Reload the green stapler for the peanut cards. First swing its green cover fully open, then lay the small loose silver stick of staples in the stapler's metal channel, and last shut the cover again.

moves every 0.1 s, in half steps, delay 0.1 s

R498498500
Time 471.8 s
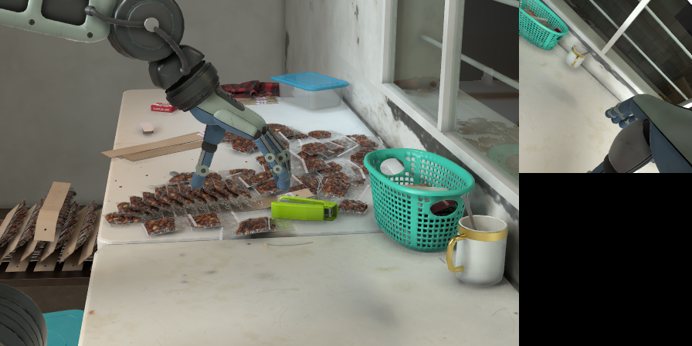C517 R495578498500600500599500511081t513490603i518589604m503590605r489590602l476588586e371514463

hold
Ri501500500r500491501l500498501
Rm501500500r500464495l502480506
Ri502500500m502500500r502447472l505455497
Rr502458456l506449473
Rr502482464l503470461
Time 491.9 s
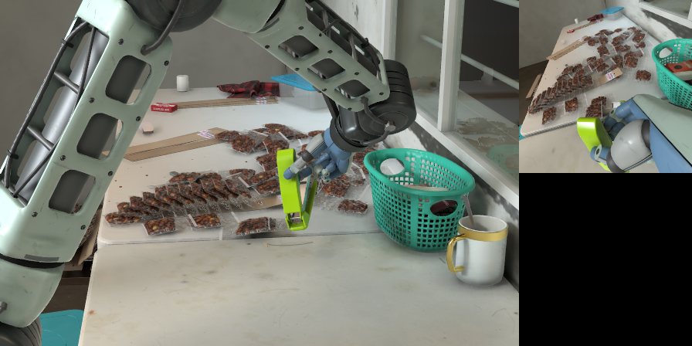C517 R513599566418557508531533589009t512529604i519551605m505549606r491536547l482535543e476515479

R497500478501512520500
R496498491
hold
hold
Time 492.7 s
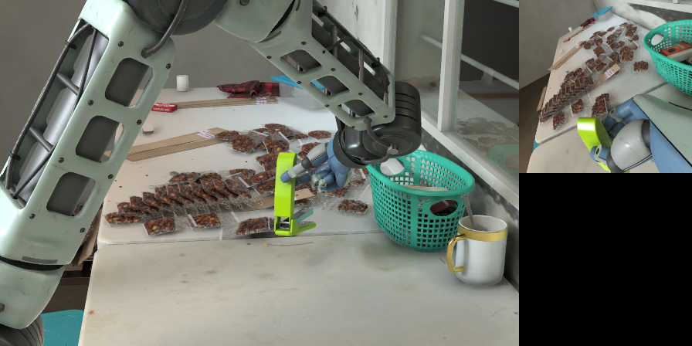C517 R513599564414549512533536587009t512529604i519551605m505549606r491536547l482535543e477515477

hold
hold
hold
Rt507536479i497475486m499478485
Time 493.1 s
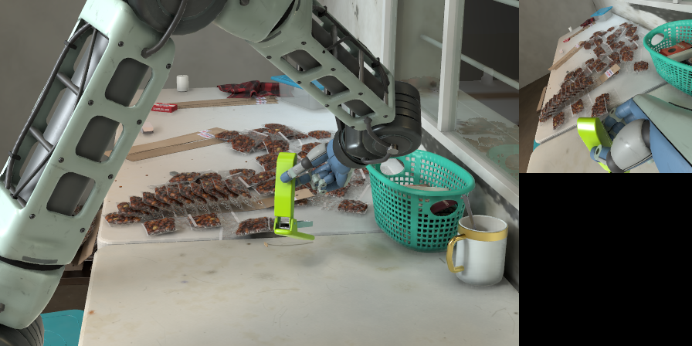C517 R513599564414549512533536587009t512529604i519551605m505549606r491536547l482535543e477515477

hold
hold
Rt503537479i497477488m499480487
hold
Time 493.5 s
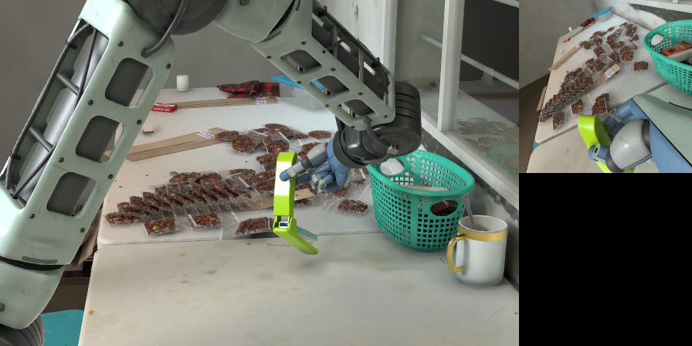C517 R513599564414549512533536587008t515528604i519549605m505548605r491536547l482535543e477515477

hold
hold
hold
hold
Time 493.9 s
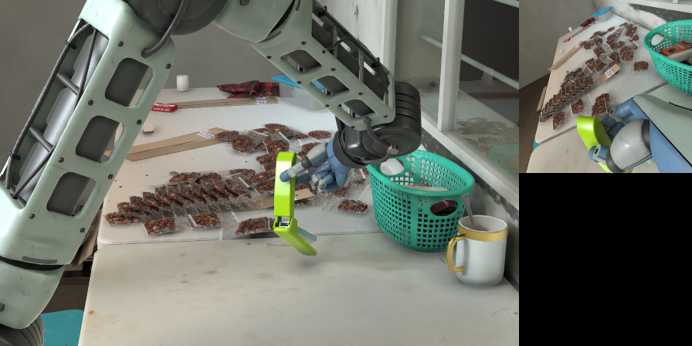C517 R513599564414549512533536587008t514528604i520549605m505548605r491536547l482535543e477515477

hold
hold
hold
hold
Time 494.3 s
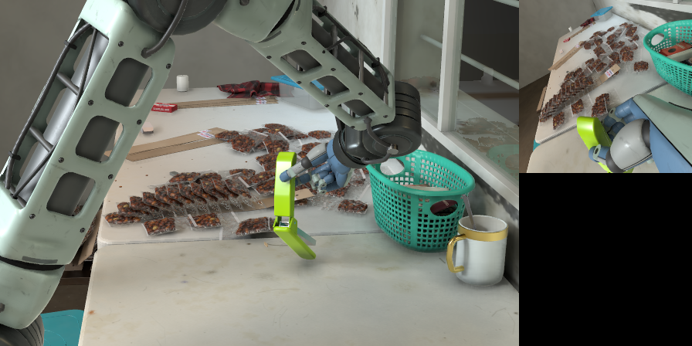C517 R513599564414549512533536587008t514528604i520549605m505548605r491536547l482535543e477515477

hold
hold
hold
hold
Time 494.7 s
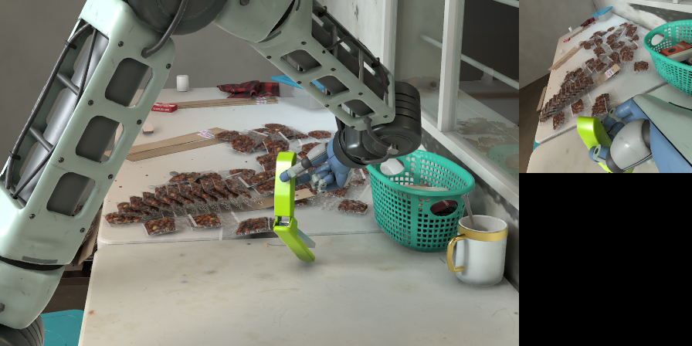C517 R513599564414549512533536587008t514528604i520549605m505548605r491536547l482535543e477515477

Rt503538478i496479488
hold
hold
hold
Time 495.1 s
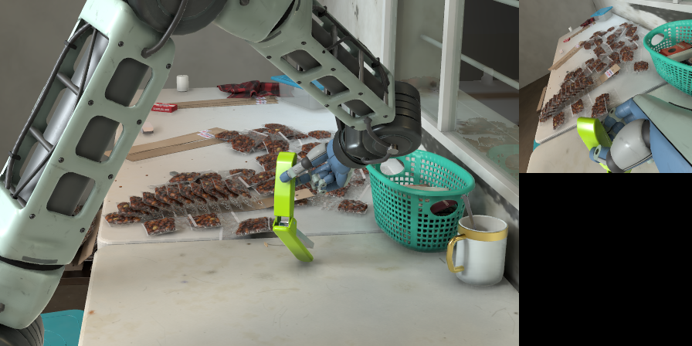C517 R513599564414549512533536587008t513528604i519549604m505548605r491536547l482535543e477515477

R497500497504500499500
R496502493510500498500
R495506487519500493500
R492508483526500489500
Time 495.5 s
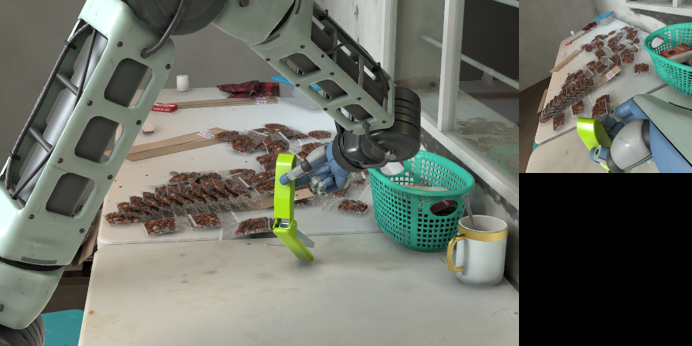C517 R513600562415550516534528590008t513528604i519549604m505548605r491536547l482535543e477515475

R489512480532500486500
R488514478534500486500
R490514478534500487500
R490518478534500487500
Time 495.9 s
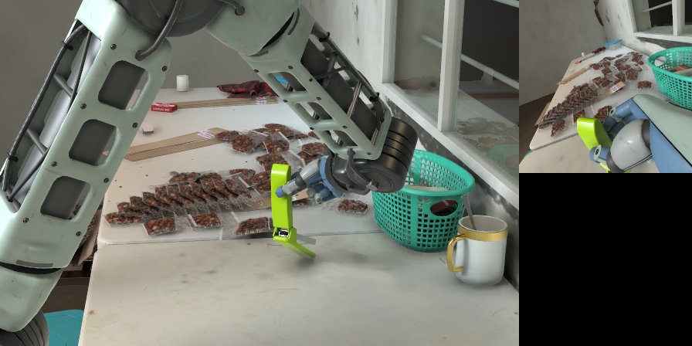C517 R511603558420553529535502594008t513528604i519549604m505548605r491536547l482535543e477515469

R490520478534500487500
R490524478535500485500
R489526480535500485500
R489526482534500487500e536522481
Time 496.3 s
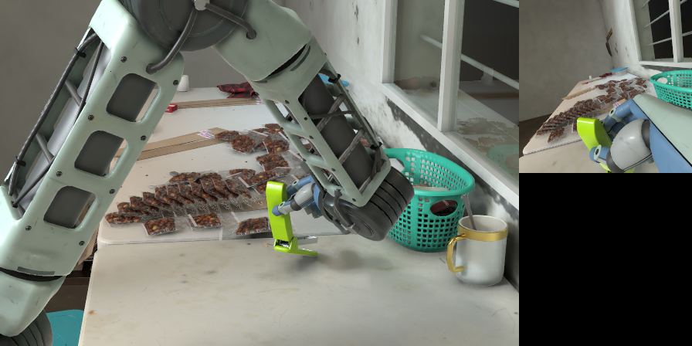C517 R509609554426551542534475591008t513528604i519549604m505548605r491536547l482535543e483518464

R492526483530500488500
R492528485528500489500
R492528485526500489500
R493528489522500490500
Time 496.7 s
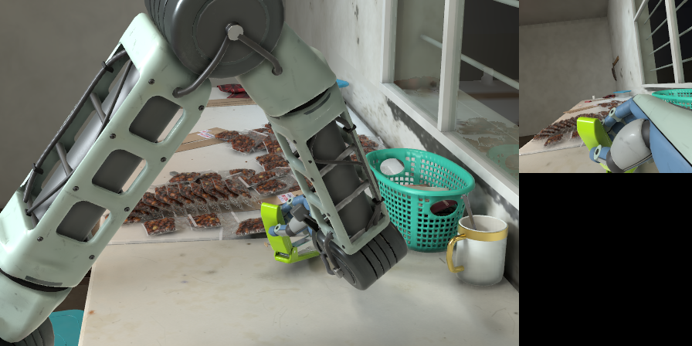C517 R508615551430547553531453583008t513528604i519549604m505548605r491536547l482535543e492524460

R494528491520500491500
R496526491519498493500
R496522493515498494500
R497516497509500496500
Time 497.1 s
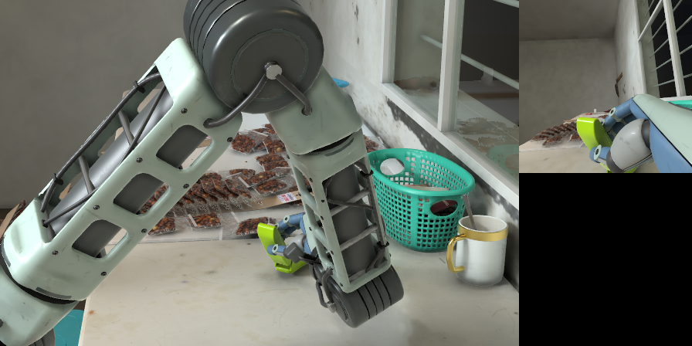C517 R507621550432543559528441575008t513528604i519549604m505548605r491536547l482535543e501531457

R498512499
R498510499504500499500
R498508499
R498506500t504538478i497480490
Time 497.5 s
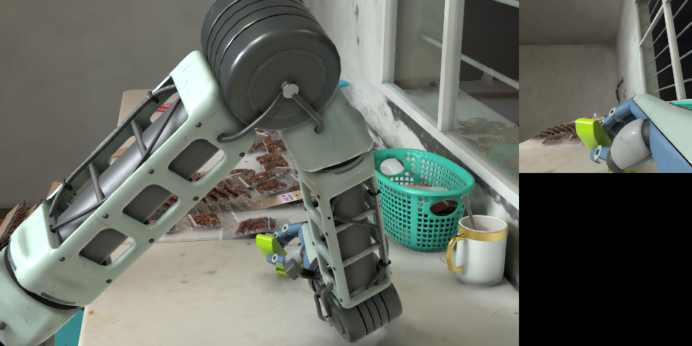C517 R507623549432542561528438573008t511528604i519548604m505548605r491536547l482535543e504534456

hold
hold
hold
Rt502521492i499489496m500488494
Rt501500500i501500500m500499500
